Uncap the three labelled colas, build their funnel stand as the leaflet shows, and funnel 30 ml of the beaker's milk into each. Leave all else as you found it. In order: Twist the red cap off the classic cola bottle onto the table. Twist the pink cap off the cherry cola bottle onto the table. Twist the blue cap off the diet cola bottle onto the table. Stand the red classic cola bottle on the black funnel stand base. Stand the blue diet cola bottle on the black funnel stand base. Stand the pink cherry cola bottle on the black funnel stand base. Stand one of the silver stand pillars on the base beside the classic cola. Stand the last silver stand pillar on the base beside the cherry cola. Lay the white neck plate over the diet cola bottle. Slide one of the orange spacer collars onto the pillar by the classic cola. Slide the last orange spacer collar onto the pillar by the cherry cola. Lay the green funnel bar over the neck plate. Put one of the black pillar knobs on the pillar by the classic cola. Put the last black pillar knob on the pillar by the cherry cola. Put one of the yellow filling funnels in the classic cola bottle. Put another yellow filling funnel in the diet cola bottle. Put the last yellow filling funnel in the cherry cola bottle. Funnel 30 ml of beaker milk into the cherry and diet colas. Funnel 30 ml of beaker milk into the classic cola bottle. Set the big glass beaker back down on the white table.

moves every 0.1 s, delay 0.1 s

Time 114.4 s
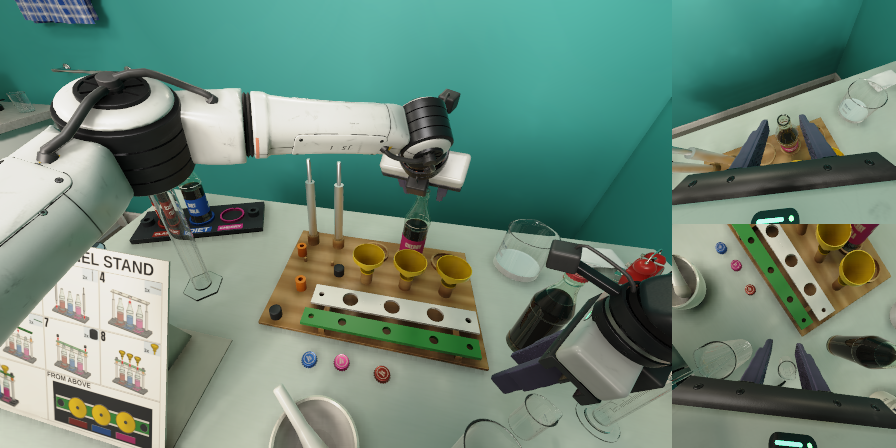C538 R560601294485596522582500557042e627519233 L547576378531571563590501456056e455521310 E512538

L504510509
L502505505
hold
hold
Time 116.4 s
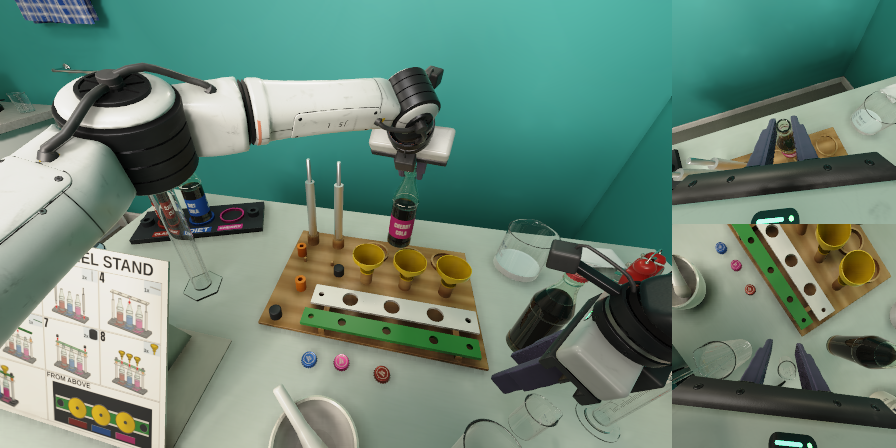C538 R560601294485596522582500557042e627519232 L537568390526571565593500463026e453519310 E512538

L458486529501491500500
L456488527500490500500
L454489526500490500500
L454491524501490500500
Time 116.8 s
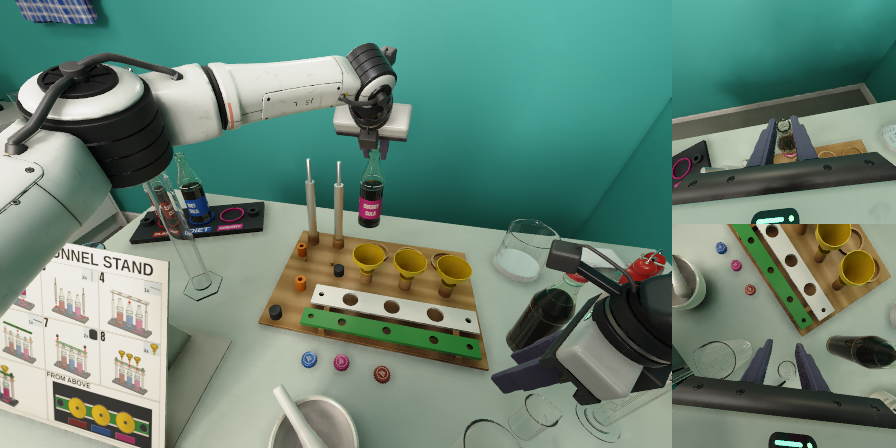C538 R560601294485596522582500557042e627519232 L517563403516571568597500477026e447518311 E512538

L452492523501489500500
L451493521500489500500
L451493519500488500500
L450495517501488500500
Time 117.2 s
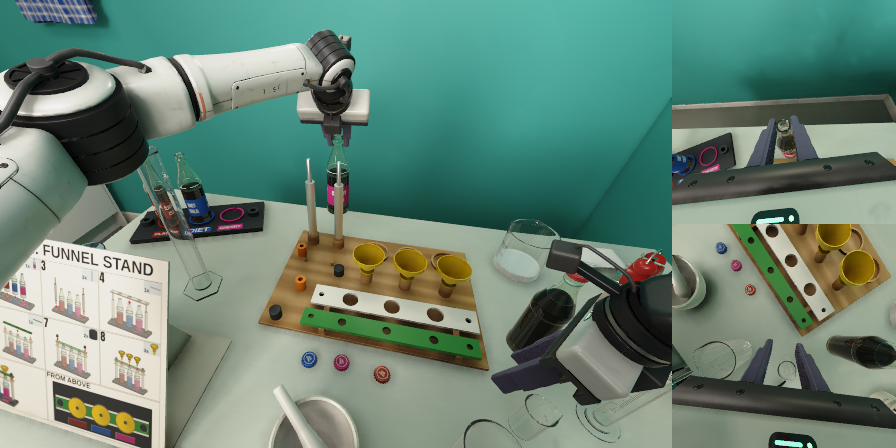C538 R560601294485596522582500557042e627519232 L496560413504571570600500494026e441517311 E512538

L450496516501488500500
L448497515500488500500
L448499513500488500500
L448500511500487500500
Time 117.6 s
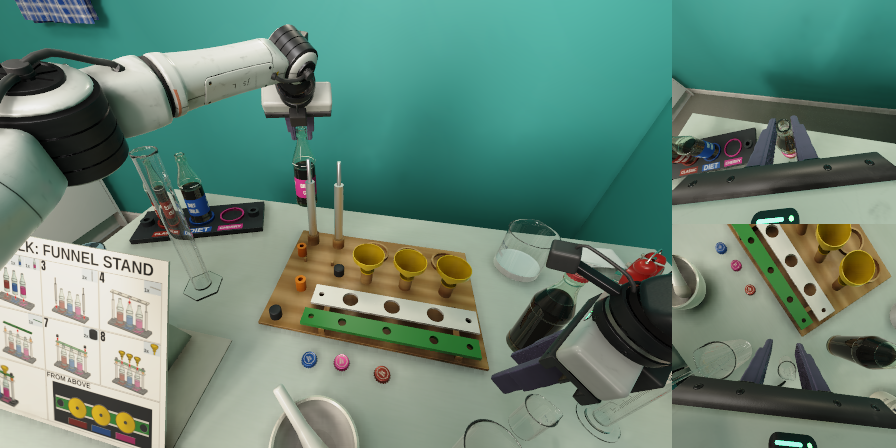C538 R560601294485596522582500557042e627519232 L473560420491571570599500512026e436518312 E512538

L448501509501487500500
L448503508501487500500
L448505506500487500500
L448505505500487500500
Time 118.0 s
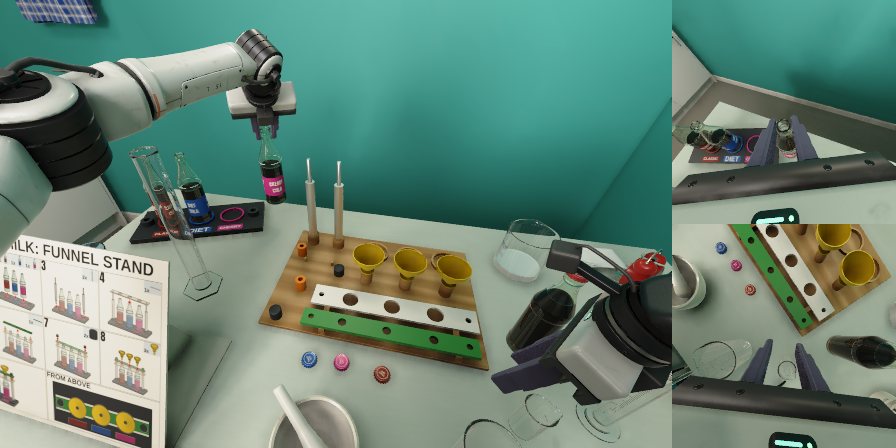C538 R560601294485596522582500557042e627519232 L450562424478571567595500532026e432520312 E512538

L448507503500487501500
L448510501500487501500
L451513500500488500500
L458514499501489500500
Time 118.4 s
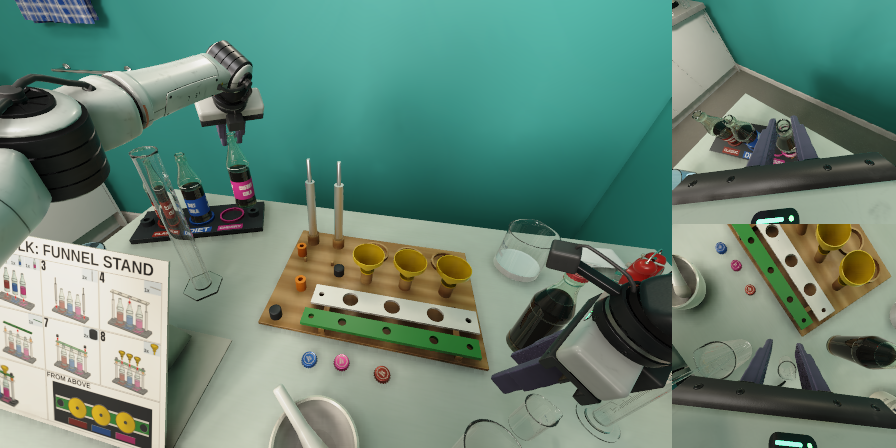C538 R560601294485596522582500557042e627519232 L427567426465571561587500550026e429524312 E512538

L473513498500493500500
L487510498500497500500
hold
hold
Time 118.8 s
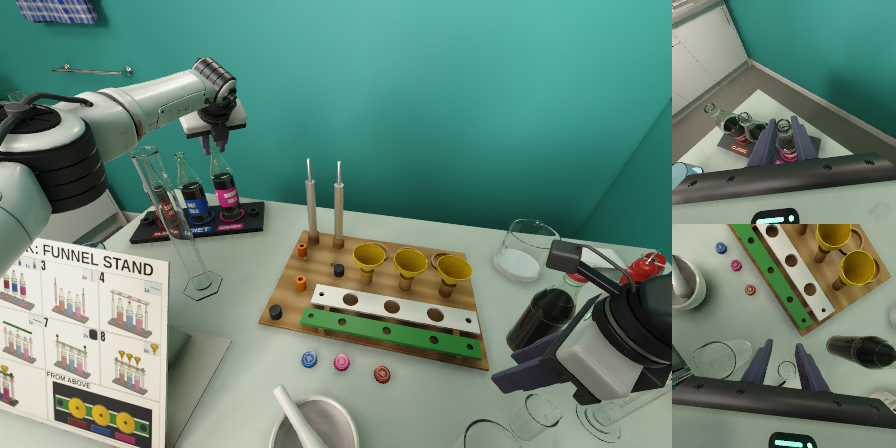C538 R560601294485596522582500557042e627519232 L419572425461571559583500556026e428526313 E512538

L501498500
hold
hold
hold
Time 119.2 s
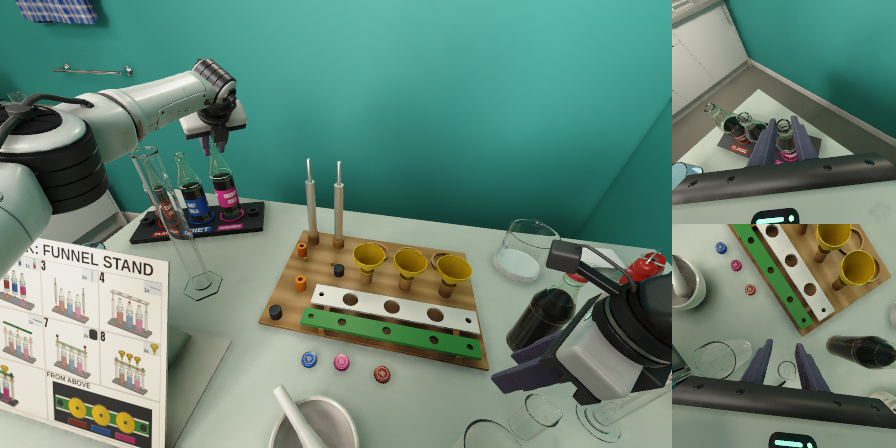C538 R560601294485596522582500557042e627519232 L419572426461571559583500555026e428526313 E512538

hold
hold
hold
L501497499
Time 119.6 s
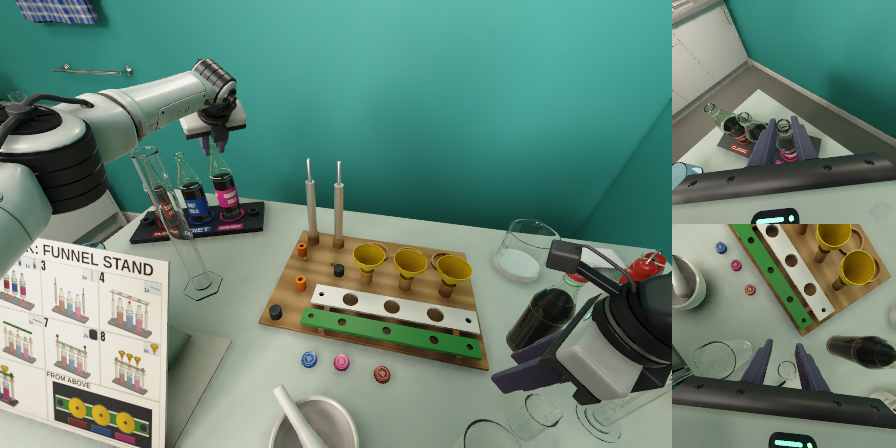C538 R560601294485596522582500557042e627519232 L419572426461571559583500555026e428526313 E512538

hold
hold
hold
L500501500
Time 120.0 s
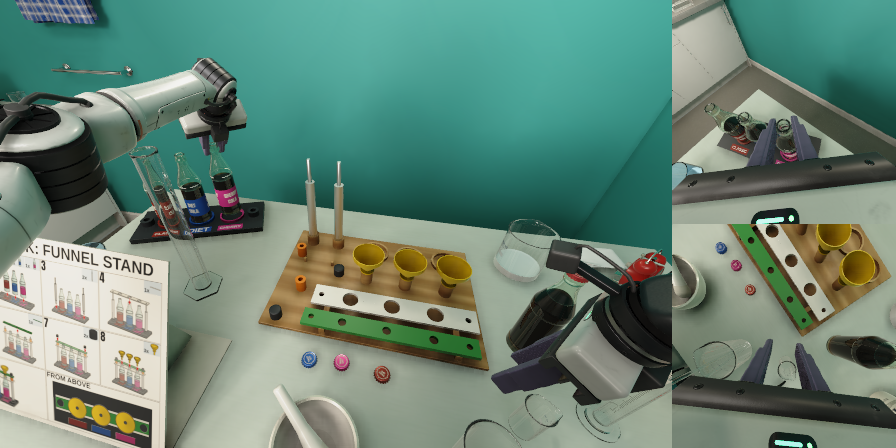C538 R560601294485596522582500557042e627519232 L419571425461571559583500555026e428526313 E512538

L499504500
L499507499
L499508499
L500508499
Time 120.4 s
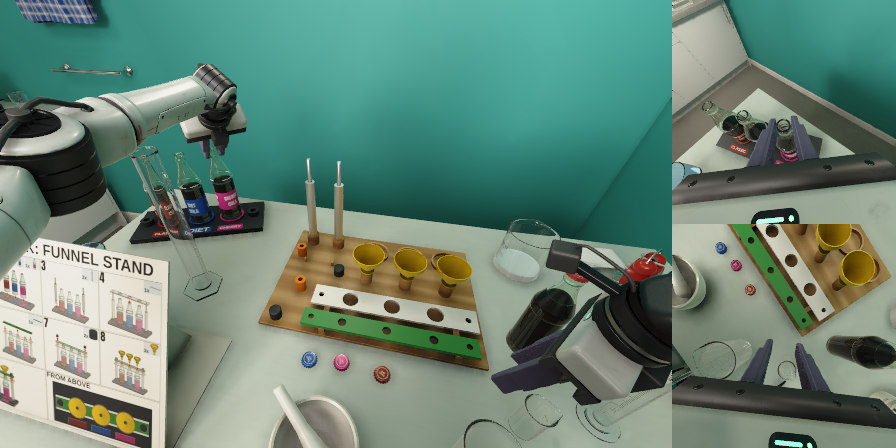C538 R560601294485596522582500557042e627519232 L419575425461571559583500555026e427528313 E512538

L500507499
L500505499
L500502499
L501501499
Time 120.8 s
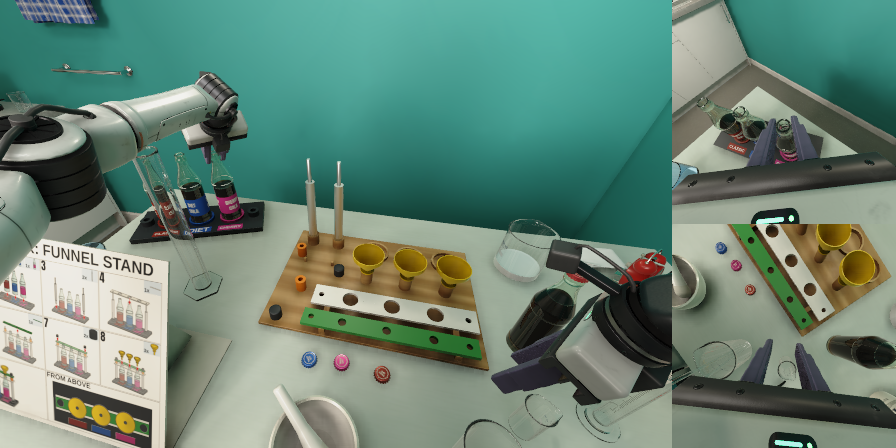C538 R560601294485596522582500557042e627519232 L418577425461571559583500555026e426529313 E512538

hold
hold
L500499500500500500500
hold
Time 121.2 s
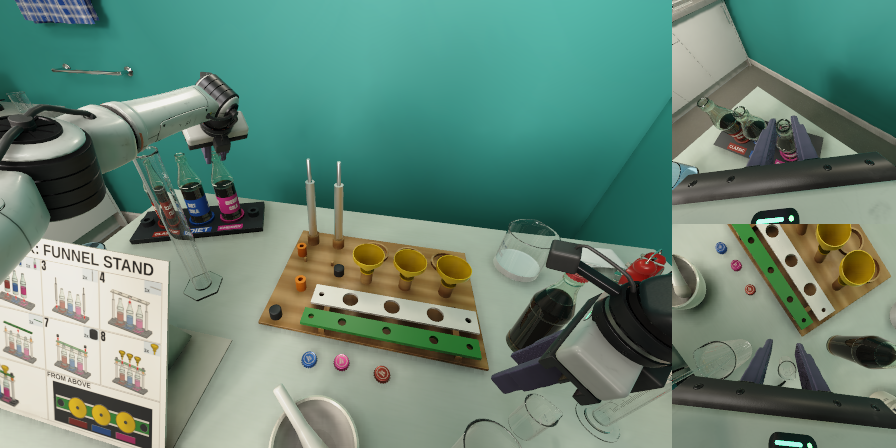C538 R560601294485596522582500557042e627519233 L419577425461570559583500555026e426529313 E512538

hold
hold
hold
hold
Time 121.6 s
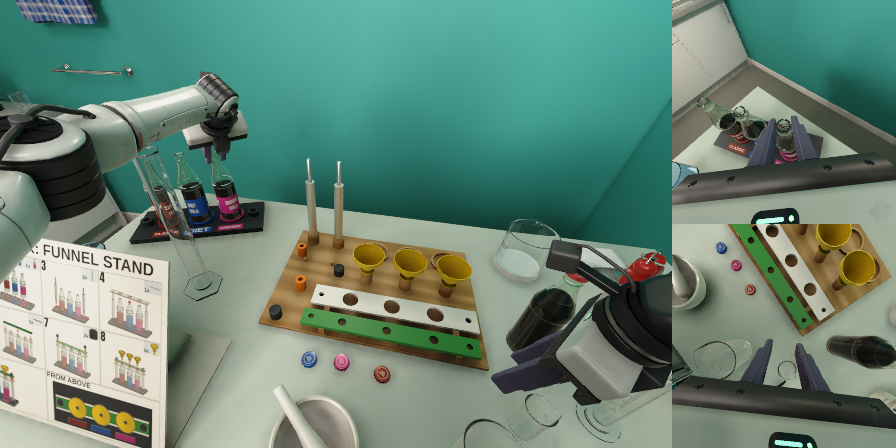C538 R560601294485596522582500557042e627519232 L419577425461571559583500555026e426529313 E512538

hold
hold
L500500500500500500520
hold
